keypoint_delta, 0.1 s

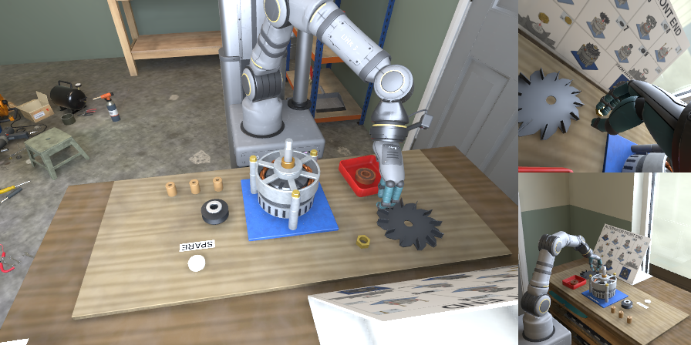R 239 441 411, -2 100 0, -14 0 -99, 15, tips 13 26 104, 20 53 105, 5 53 105. Base. Camera 527, -1 67 74, 100 1 0

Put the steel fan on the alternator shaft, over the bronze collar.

R517517495503501503500501494t500500500i500500500m500500500 B500500500
